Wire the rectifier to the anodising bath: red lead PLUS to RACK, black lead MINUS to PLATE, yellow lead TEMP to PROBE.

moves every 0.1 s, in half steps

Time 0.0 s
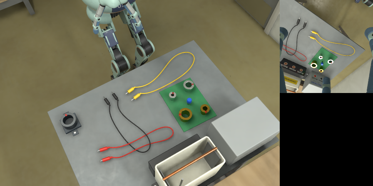C561 R471676422501600499583500555142t500418647i571541647m429541647e465592506

hold
B504498499
B514493497
B527486493
B539480490
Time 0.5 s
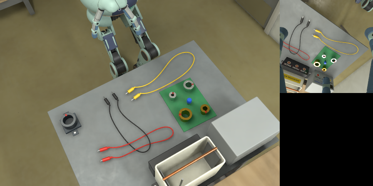C561 R471676414501600499584500554142t500418647i571541647m429541647e465592500

B548475488
B553473487
B552474487
B547476488
B538481491
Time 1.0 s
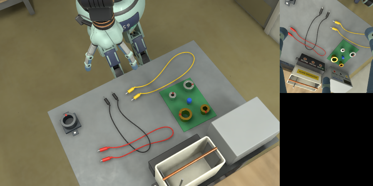C561 R468677382501600500587500550142t500418647i571541647m429541647e466592470

B527486493
B513493496
hold
hold
hold
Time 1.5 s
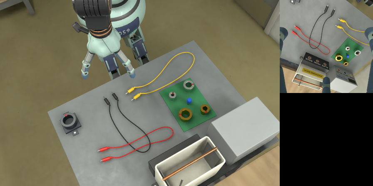C561 R467676377501600499587500549142t500418647i571541647m429541647e466592462

hold
hold
hold
hold
R500508494499500501500t500507500i494497500m506497500
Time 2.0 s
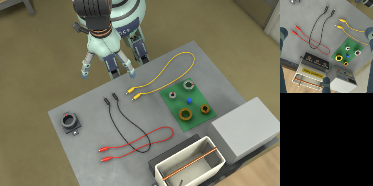C561 R467676377500600499587500549142t500418647i571541647m429541647e466592462

R501516487497502506500t500512500i490494500m510494500
R503526480496504510500t500511500i490494500m510494500
R504532476495502511500t500509499i491495499m509495499
R505536474493502510500t500506500i491495500m509495500
R504534473493504510500t500505500i490495500m510495500
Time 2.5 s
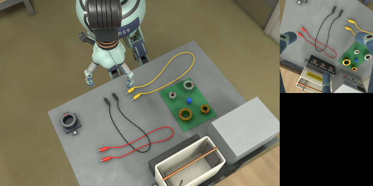C561 R468684371492600495588510547113t500434647i555532647m445532647e468594457

R502534475495504511500t500505500i490494500m510494500
R504536473495504511500t500507500i490494500m510494500
R504534473492504511500t500508500i490494500m510494500
R504534473492502511500t500508500i490494500m510494500
R502534475495502511500t500508500i490494500m510494500
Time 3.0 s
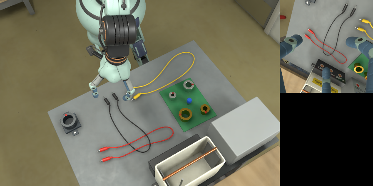C561 R468694363481598490588521543083t500445647i540523647m460523647e470598450

R504534473495504511500t500508500i490494500m510494500
R504536473495504511500t500509500i489494500m511494500
R502536475495504511500t500511500i489494500m511494500
R502534475493504513500t500512500i489494500m511494500
R504534473493502513500t500512500i489494500m511494500
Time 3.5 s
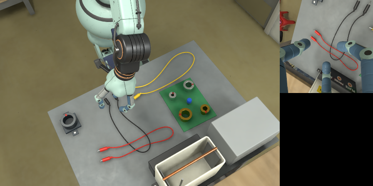C561 R469703356470594486586533538049t500460647i525515647m475515647e474604442

R504536473495502511500t500512500i495497500m505497500
R504536473495504511500t500513500i495497500m505497500
R504534473495504511500t500513500
R504536473495504511500t500503499i493496498m507496498
R504536473495502511500t500509496i485491493m515491493
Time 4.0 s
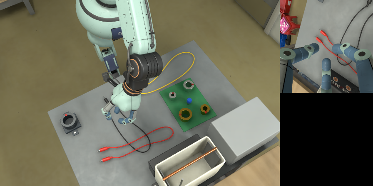C561 R469713349459590484583544534026t500476646i517510646m483510646e478612434

R504536473495502511500t500503500i500499500m500500499
R504534473495504511500i504502502m496502502
R504534473495504511500
R504536473495504511500
R502536475495504514500
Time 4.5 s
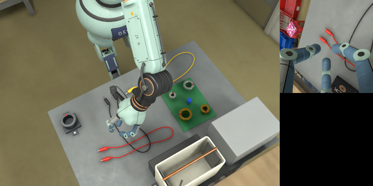C561 R470722341449584481579554529025t500479647i518510647m482510647e482623426

R502534475495502514500
R504536473495502511500
R504536470495502511500
R502536472496504513500
R504536473496504513500
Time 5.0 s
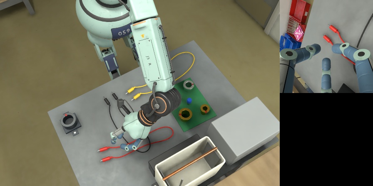C561 R470732334439577480573564524025t500479647i518510647m482510647e487637418

R502536475495502511500
R501534479496502510500
R498532484496502507500
R494530489
R493528493
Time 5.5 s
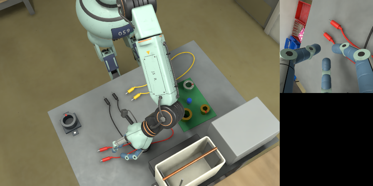C561 R470741329434572479569569521025t500479647i518510647m482510647e489650414

R493522496500500500500
R494516497
R497510500
R499504501
hold
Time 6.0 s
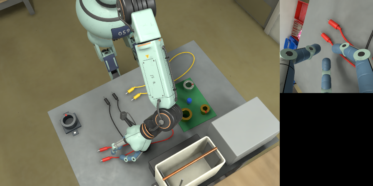C561 R469744329434572479569569521025t500479647i518510647m482510647e488652413

hold
R482518499t500501499i498499499m502499499
R466534498500498500500t500504498i494497497m506497497
R463536495t500503500i498499500m502499500
R472528492t500503499i495497498m505497498
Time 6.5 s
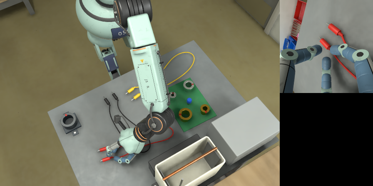C561 R462750328434572479569569521018t500482646i515508646m486508646e486655411

R479522493t500507497i490494495m510494495
R486520495t500499501i501501501m499501501
R494518497t500498502
R500516500
hold
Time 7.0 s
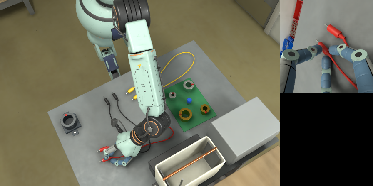C561 R460754327434572479569569521015t500482647i513506645m487506645e484659410

R500506500i503503501m497503501
Rm496504502
Ri504504502
Rt500497500i491496499m509496499
Ri487494494m513494493
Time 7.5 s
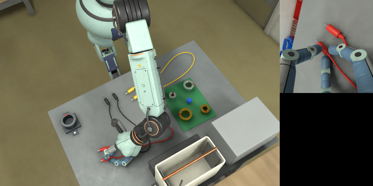C561 R460754327434572479569569521012t500481647i511504645m490505645e485659410

hold
Ri491499495m509499495
Ri492501496
Ri492502497m508501497
Ri492501496
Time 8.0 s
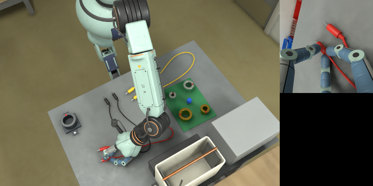C561 R460755327434572479569569521011t500479647i509503644m491503644e484659410

hold
hold
hold
R500486500
R500472500
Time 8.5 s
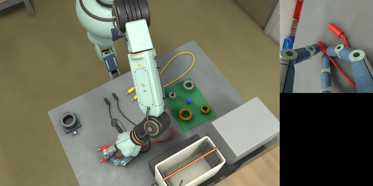C561 R460754327434572479569569521011t500479647i510503644m492503644e484658410

R494456500
R487444499501498499500
R467434493501496493500
R448430491503492489500
R431424488501488484500
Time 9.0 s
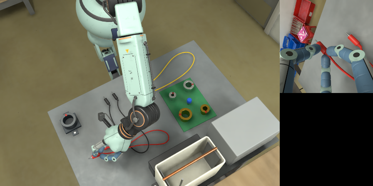C561 R452736326439576476572565526011t500479647i510503644m492504644e479645413

R423420487498486484500
R423418487496484485500
R429414487493480485500
R439410485487474487500
R454408484484466490500
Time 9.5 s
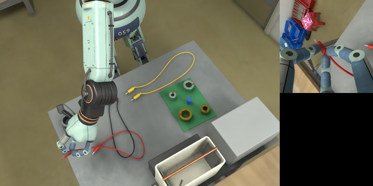C561 R434713321456580460573558536011t500479647i510503644m491504644e465623422

R488410483482456493500
R522416483482448496500
R558436489482448499500
R585454493482450502500
R602472498483452503500
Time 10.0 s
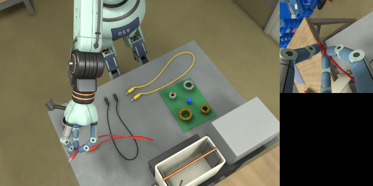C561 R447695317482571432553565555011t500479647i510503644m491504644e463609435

R605486501485456504500
R609496505486458506500
R613504510487460504500
R615510517487462504500
R611516521487464507500
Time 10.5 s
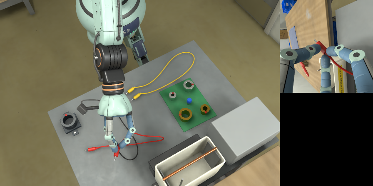C561 R477694319506561421527575561011t500479647i510503644m491504644e469605440

R611522527486466509500
R608528532486468509500
R602534541487468510500
R596540548487468510500
R583546555490472510500
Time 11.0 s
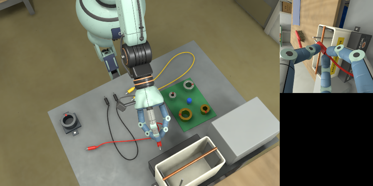C561 R504702329524553419502583555011t500479647i510503644m492504644e476606440

R573552565497476509500
R565554571504480507500
R561558575511482505500
R555560576516486504500
R555564576517486503500
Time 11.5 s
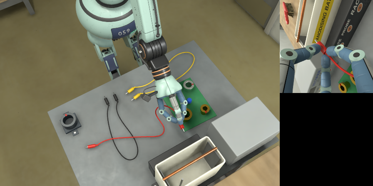C561 R521718349533560427488579560011t500479647i510503644m492504644e483608441

R559560568514484503500
R568558565514484503500
R576554557511484503500
R579552545507484501500
R570550531506486500500
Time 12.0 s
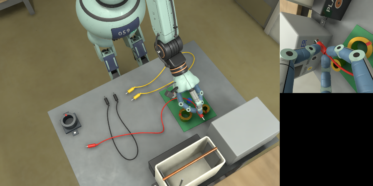C561 R541733365541567439478573565011t500479647i510503644m492504644e493613439

R555546520503490500500
R538538512
R523530505
R510516501
R503504500
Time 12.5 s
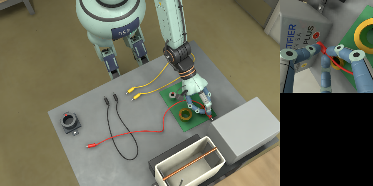C561 R549741367543568440476572565011t500479647i510503644m492504644e500620436

hold
hold
R506496494510500504500
R510492487516500507500
R508492486511500505500
R505498489
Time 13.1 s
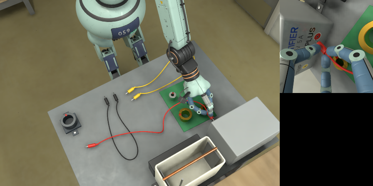C561 R550740365541573446473566570011t500479647i510503644m492504644e499619436

R504506493
R501510496
R501510499
R501510499
R500510500
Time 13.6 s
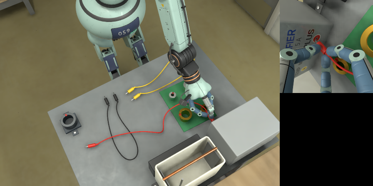C561 R551742364541574446473566570011t500479647i510503644m492504644e500621435

R500510500
R500506500
R501504499
R501504496497500500500
R504504493494500497500
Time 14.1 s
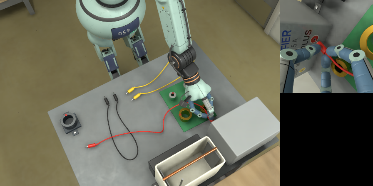C561 R551744363541573445473567569011t500479647i510503644m492504644e501623434

R507504490493500496500
R507504487491500494500
R510500484
R510498481
R511498480
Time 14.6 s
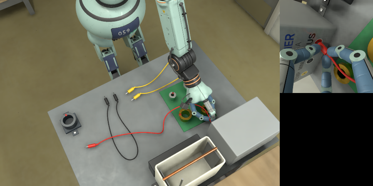C561 R552744361543569442475571566012t500479647i509505644m491505644e501625433

R511498480
R510500481
R507498484i492496496m508495496
R508500486m508493496
Ri493494496
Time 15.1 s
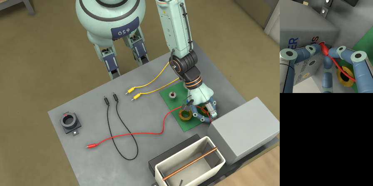C561 R553744359543570442475570567015t500479647i509509644m491509644e502626432

Ri492495496m508494496
hold
R507500487
R503502494
R499504501
R497506506
R496504507
Ri492499497m508498497
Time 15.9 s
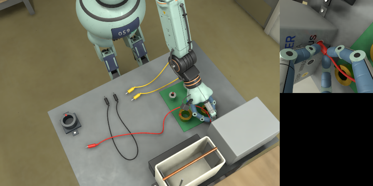C561 R553745360543569442475571566012t500479647i509505643m491505644e502626433

Rm508500497
hold
hold
Ri511507504m489507503
Ri513509504m488509503
Ri514509504m487509503
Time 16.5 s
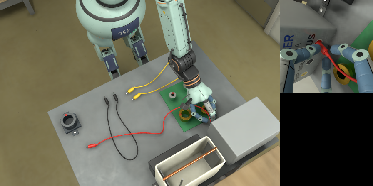C561 R552745360543569442475571566025t500479647i517510647m482511647e502626433

Ri505503501m496503501
R500492503i499499500m501499500
R497478506i497498499m503498499
R493462507
R486448509503502500500
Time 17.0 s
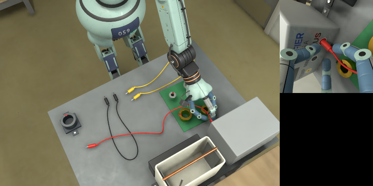C561 R551739362543569442476571566027t500479647i519511647m481511647e500622435

R473452507508510500500
R458466498514518500500
R442484488523524500500
R430496483527530501500
R425500480525536502500
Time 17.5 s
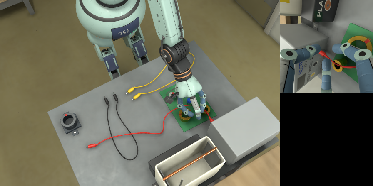C561 R536733360532579447492558581027t500479647i518511647m482511647e493614439

R426504481524538504500
R426504481523538505500
R423502479521540507500
R420500476517542508500
R419502477516544510500
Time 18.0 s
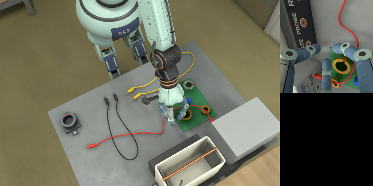C561 R515734355510589456522541589027t500479647i518511647m482511647e488613437

R416504477514548511500
R413504475513552515500
R403506473509560520500
R399506472503564523500
R396506472500564525500
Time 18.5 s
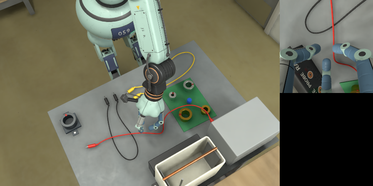C561 R489736349476592468559540570027t500479647i518511647m482511647e485618431

R396506472495564528500
R401508473489564531500
R403508473484564531500
R410512475482556530500
R420522479482546527500
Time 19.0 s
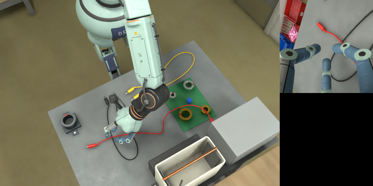C561 R462738342439578483573563526027t500479647i518511647m482511647e484633420

R442528485486530520500
R464532491492516511500
R484526496494506506500
R496512499
hold
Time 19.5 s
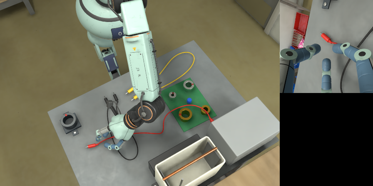C561 R455743341432572486571570513027t500479647i518511647m482511647e483642415

R500500500
hold
R493506502500492500500t500503499i497498499m503498499
R485514504500478500500t500508497i491494496m509494496
R479520507500468500500t500503499i496498499m503498499
R476522507500466500500t500507497i491495496m509495496
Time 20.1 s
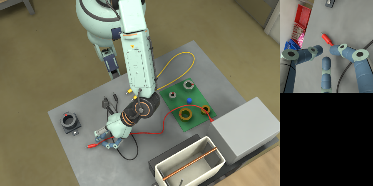C561 R452746341434572477568570523014t500485645i513507645m487507644e481639416

R479524502501474499500t500499501i500500501m500500501
R477526495t500504499i495497498m505497498
R479524490500496500500t500496502i505503503m495503503
R484522493
R491518497
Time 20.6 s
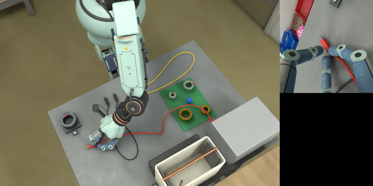C561 R446752340438572469565570531015t500484646i513507646m487508645e478640414

R496516499t500498501
R499512499
Ri502503501m498502501
Rm498504502
Ri502506502m497505502
Rm497506503
Rt500497500i486495494m514495494
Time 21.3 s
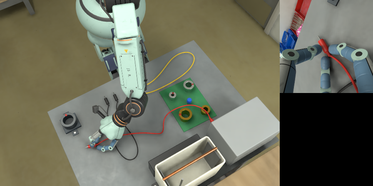C561 R446754340438572469565570531016t500482647i514505645m486506645e478641414

hold
Ri488496494m512496494
Ri494500497m506501497
Ri494502498m506502498
Ri493501498
hold
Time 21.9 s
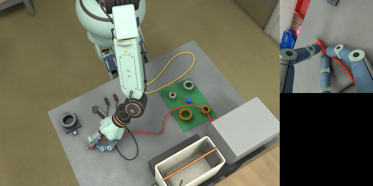C561 R446755340438572469565570531010t500479647i509503643m491503643e477642413

hold
hold
hold
R500488500
R501474499
R503460500501496499500
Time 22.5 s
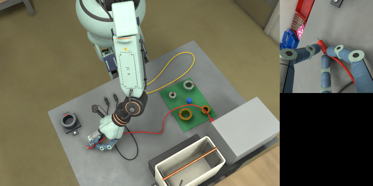C561 R446752340438572469565570531011t500479647i509504644m491504644e477640414

R509456503506490497500
R520462503513476493500
R534472502517460488500
R547482504518444487500
R555490503518434484500
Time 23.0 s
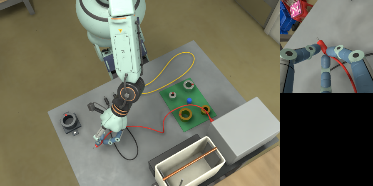C561 R455743340457581460553558562011t500479647i509504644m491504644e476627421

R555492503514434486500
R552492503510438487500
R547494504507442490500
R542496502503448491500
R542494502497450492500
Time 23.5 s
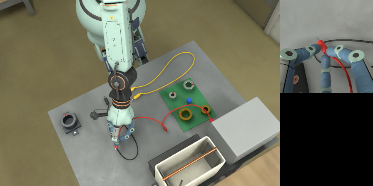C561 R469742340490586450517551584011t500479647i509504644m491504644e472620426

R540496505496452493500
R540498505494452494500
R537496502491454494500
R537496502489456495500
R542496502486454495500
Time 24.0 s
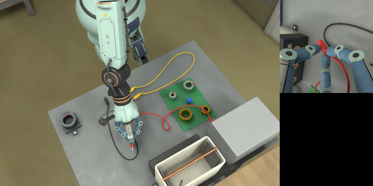C561 R481740341517582445483557580011t500479647i509504644m491504644e470618427

R547498501482450496500
R547502498479450496500
R541510489482460496500
R535520481487474496500
R526524476
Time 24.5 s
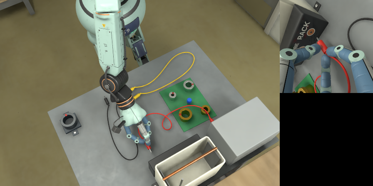C561 R492742339537573443460569561011t500479647i509504644m491504644e469623423

R515522479499496499500
R507514487
hold
hold
R500500500
hold
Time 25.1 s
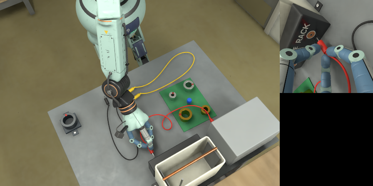C561 R494745336539572443460569560011t500479647i509504644m491504644e469627420

R503502497496498499500
R508502491490494496500
R513500487489494495500
R510500487493496496500
R508500489
